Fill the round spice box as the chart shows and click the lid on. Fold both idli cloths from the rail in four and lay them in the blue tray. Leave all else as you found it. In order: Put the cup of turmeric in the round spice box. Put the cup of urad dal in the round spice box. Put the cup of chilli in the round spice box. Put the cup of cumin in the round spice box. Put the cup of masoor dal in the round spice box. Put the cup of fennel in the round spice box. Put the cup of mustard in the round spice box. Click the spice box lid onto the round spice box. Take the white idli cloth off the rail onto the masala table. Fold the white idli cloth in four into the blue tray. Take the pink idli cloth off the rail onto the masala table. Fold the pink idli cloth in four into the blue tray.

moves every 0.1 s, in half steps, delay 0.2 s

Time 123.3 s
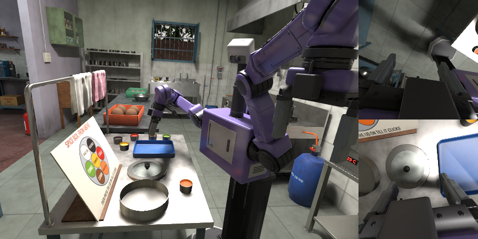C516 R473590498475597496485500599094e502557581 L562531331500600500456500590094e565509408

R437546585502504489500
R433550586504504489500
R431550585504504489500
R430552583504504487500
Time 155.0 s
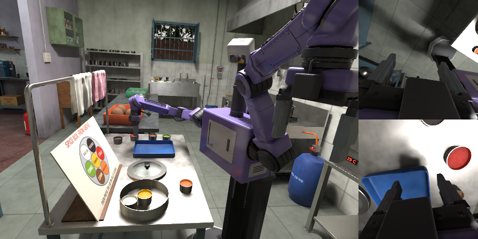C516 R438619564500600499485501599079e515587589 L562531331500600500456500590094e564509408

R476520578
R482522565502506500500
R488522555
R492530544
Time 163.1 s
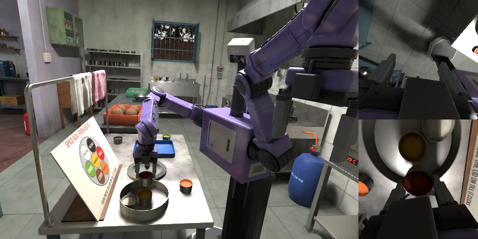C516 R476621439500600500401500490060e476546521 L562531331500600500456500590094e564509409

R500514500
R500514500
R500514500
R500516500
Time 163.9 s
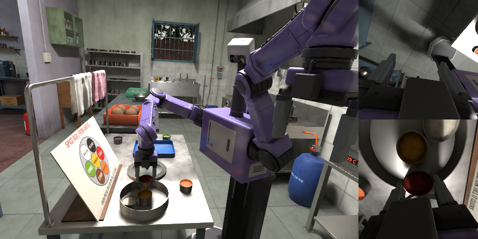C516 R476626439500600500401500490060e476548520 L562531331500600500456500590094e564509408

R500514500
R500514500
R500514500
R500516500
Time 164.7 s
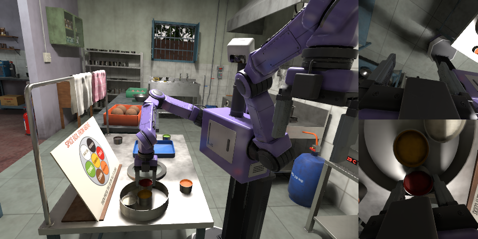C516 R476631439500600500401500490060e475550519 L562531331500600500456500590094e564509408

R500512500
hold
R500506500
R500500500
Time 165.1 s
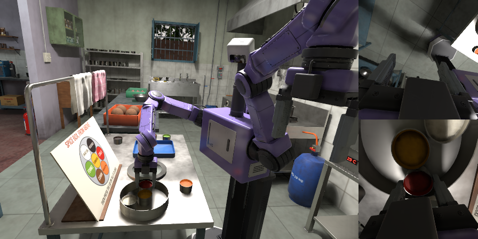C516 R476633439500600500401500490060e474551519 L562531331500600500456500590094e564509409

hold
hold
hold
hold
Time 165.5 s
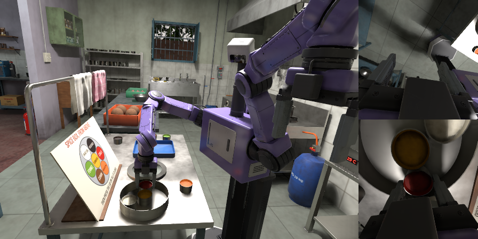C516 R476633439500600500401500490060e474551519 L562531331500600500456500590094e564509409

hold
R500500500500500500509
hold
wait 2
R500496500
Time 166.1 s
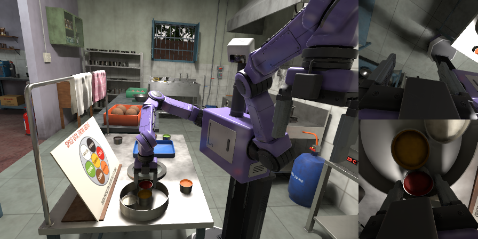C516 R476633439500600500401500490069e474551519 L562531331500600500456500590094e564509409

R500492500
R500484500
R500474502
R500466500
R500462500
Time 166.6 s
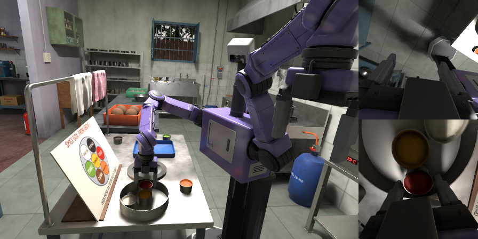C516 R476632439500600500401500490069e475551519 L562531331500600500456500590094e564509409

R502466500
hold
hold
hold
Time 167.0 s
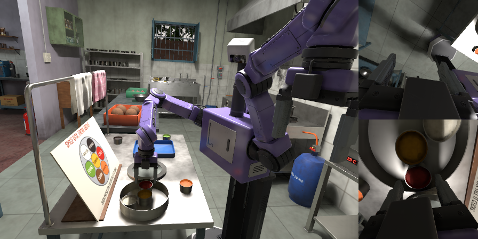C516 R476627439500600500401500490069e476548520 L562531331500600500456500590094e564509409

hold
R498492511502506500500
R494482523502514500500
R492470542502522500500e506484544
R489464559500530500503
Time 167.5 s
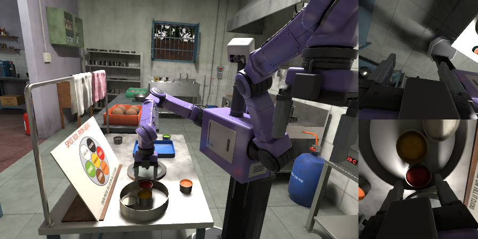C516 R476626439500600500400500490069e476547520 L562531331500600500456500590094e564509409

R484466576500538500500
R480470589500544500500
R479476602500546500500e523486597
R478480608502546500500e526496603
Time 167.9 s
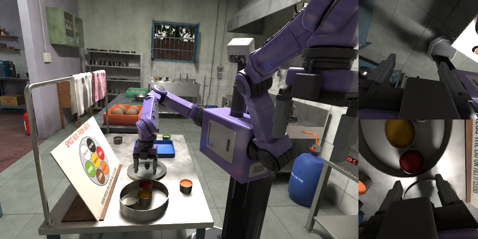C516 R474620449500600500400500507072e477544528 L562531331500600500456500590094e564509408

R477482612502546500500e531504608
R475486615502548500503e537508607
R476488619502548500500e541518610
R476490621502548500500e545528609
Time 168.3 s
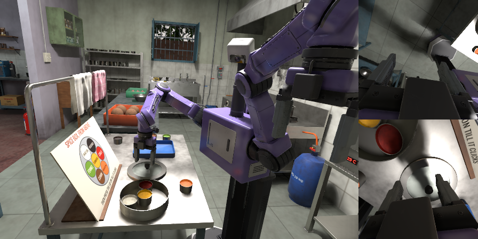C516 R470617463500600500404500529072e481542544 L562531331500600500456500590094e564509408

R479490622502548500500
R481492622502548500500
R483496621502546500500
R486498621502546500503
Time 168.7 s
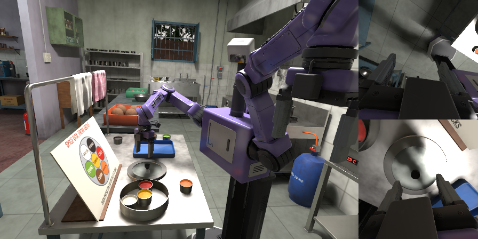C516 R466615484500600500417500555075e488546562 L562531331500600500456500590094e564509408

R488500620502544500500
R492500620502544500500
R495502621502544500500
R497502621502544500500e572640556
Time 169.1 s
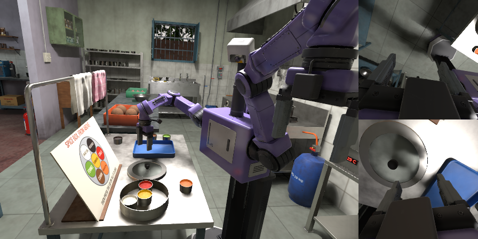C516 R463614503500600500433500574078e498557578 L562531331500600500456500590094e564509408

R497502623502542500500
R500500626502544500500
R500500628504544501500
R502500628504544499500
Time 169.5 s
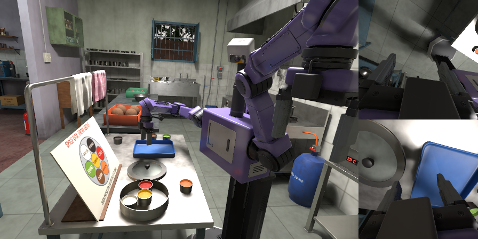C516 R463614519500600499449501586078e509578587 L562531331500600500456500590094e564509408

R502502628504544499500e579532519
R502500628502542500500e581510521
R504500628502540500500e579490521
R504500629502538500500e575486518
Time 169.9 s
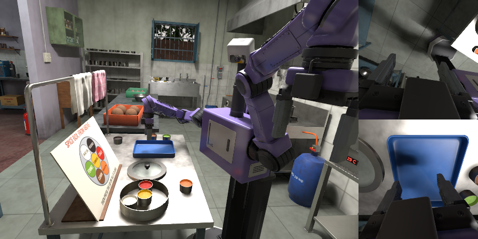C516 R463614539500600499470501596078e521591591 L562531331500600500456500590094e564509408

R509502631504532499500e572486515
R511504630502526500500e569488511
R512508624502522500500e560492507
R512512618502518500500
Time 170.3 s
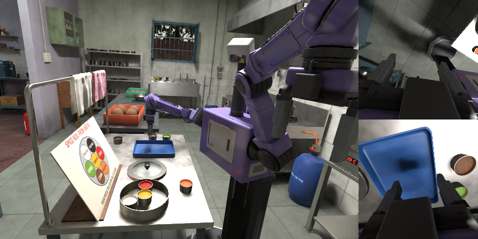C516 R464615561500600499493501600078e533590594 L562531331500600500456500590094e564509409

R512514604502518500500
R509516590502516500500
R506518574502514500500e522502500
R503518558502512500500e518500501
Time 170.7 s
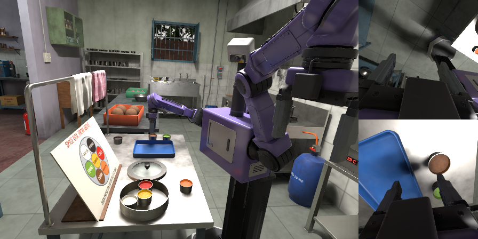C516 R465616577500600500502500600078e542590595 L562531331500600500456500590094e564509409

R501522547
R499526535
R499530525500502500500
R499532516
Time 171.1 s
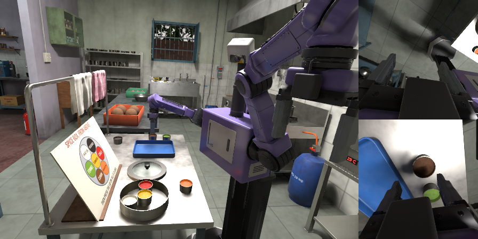C516 R466619587500600500509500600078e545591594 L562531331500600500456500590094e564509409

R500524510
hold
hold
hold
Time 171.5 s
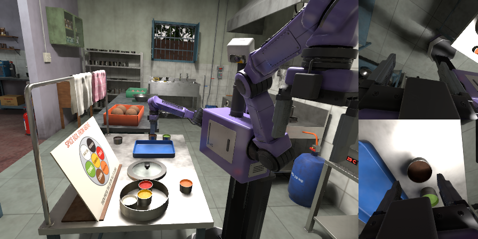C516 R466624591500600500510500600078e546593594 L562531331500600500456500590094e564509408

hold
R498508500
R496518503
R494530503
R493536505
R493538503
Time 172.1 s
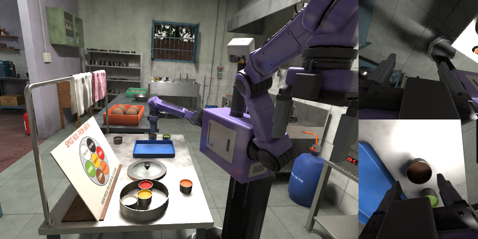C516 R466625591500600500510500600078e546594593 L562531331500600500456500590094e564509408

R493534503e498528490
R494528503e498522492
R496522503
hold
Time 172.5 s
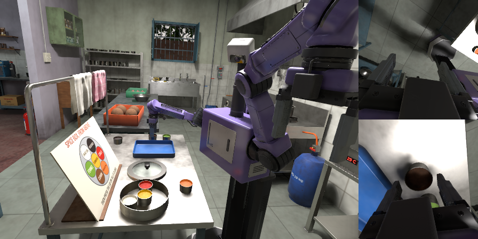C516 R464630592500600500510500600078e545597593 L562531331500600500456500590094e564509408

hold
hold
hold
R500500500500500502497
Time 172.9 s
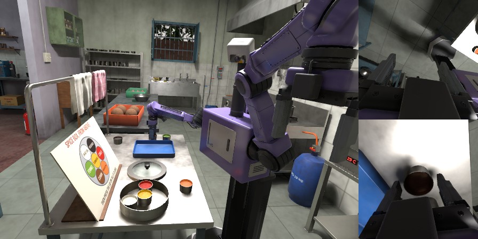C516 R464634592500600500510500600078e545599592 L562531331500600500456500590094e564509409

hold
R500500500500500500497
hold
R500500500500500500497
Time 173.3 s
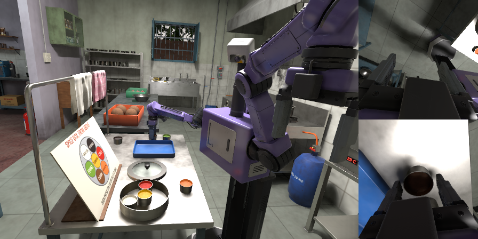C516 R464634592500600500510500600075e545599592 L562531331500600500456500590094e564509409

hold
R500500500500500500497
hold
R500498500500500500497
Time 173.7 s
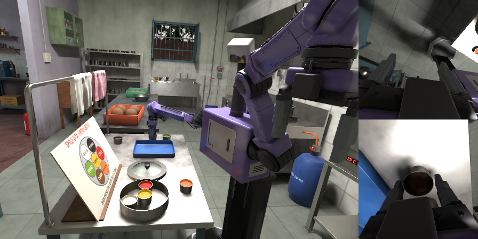C516 R464634592500600500510500600069e545599592 L562531331500600500456500590094e564509409

hold
R500498500500500500497
R500500500
R500500500500500500497
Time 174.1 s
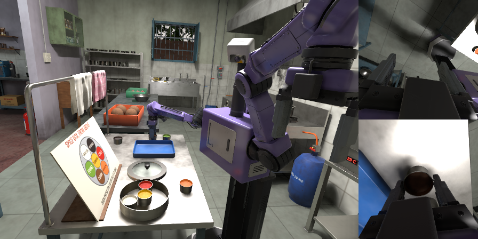C516 R464634592500600500510500600063e545599592 L562531331500600500456500590094e564509409

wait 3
R500488500
R500474498
R500458498
R499450496
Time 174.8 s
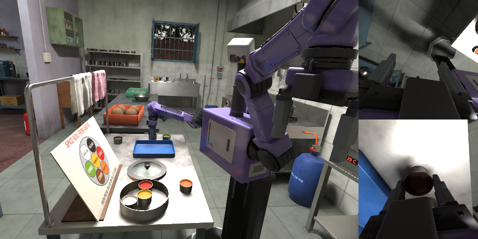C516 R464633592500600500510500600061e545599592 L562531331500600500456500590094e564509409

R498450492
R497456484
R496460470
R496464450e487476507
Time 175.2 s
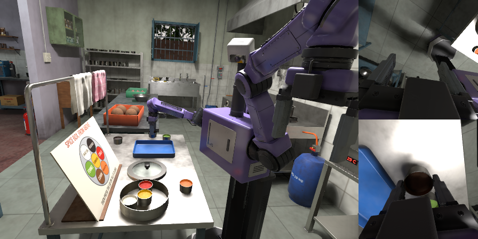C516 R464627592500600500510500600061e545595593 L562531331500600500456500590094e564509409

R496464423e481474506
R495468399e477472506
R494470375e467466506
R496476360e456464504
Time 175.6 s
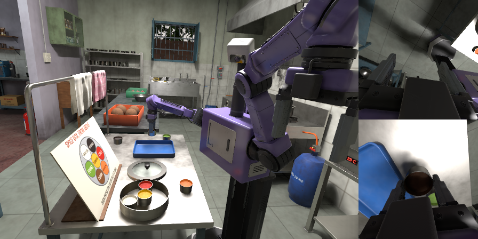C516 R463620583500600500510500600061e543591594 L562531331500600500456500590094e564509409

R497480356498502498500e447466502
R498484360498504498500
R498488364498506498500
R499490366498508500500
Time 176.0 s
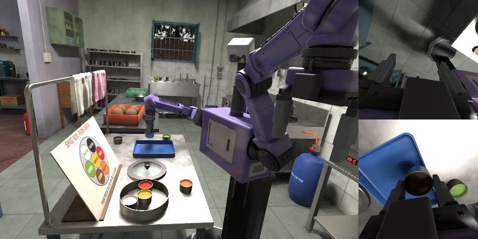C516 R462617565500600501510499599061e537585595 L562531331500600500456500590094e564509409

R501492365498508500500
R501492365498508500500
R501492365500508500500
R501494365500510500500
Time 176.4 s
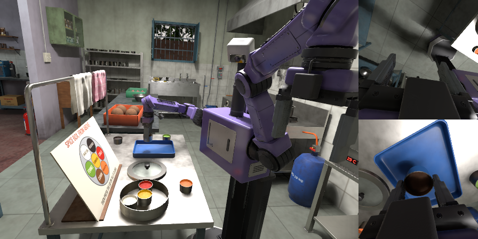C516 R462615542500600500514500599061e526580594 L562531331500600500456500590094e564509409

R503496367498510500500
R503496367498510500500
R505496367498508500500
R507496366498508500500
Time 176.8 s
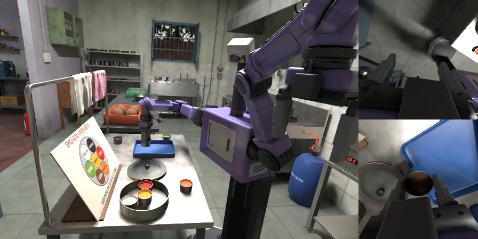C516 R462614521500600501519499598061e511574589 L562531331500600500456500590094e564509409

R511496368498508502500
R514498369498510502500
R520498370498510502500
R524500369498510500500e424470402
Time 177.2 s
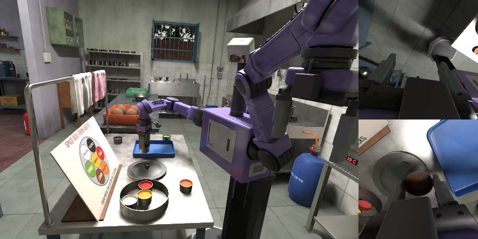C516 R464614500500600501524499597061e496568579 L562531331500600500456500590094e564509409

R528500370498510500500e431470397
R534502369498508500500e437476392
R538500370498508500500e446470386
R543502372498508500500e453474383
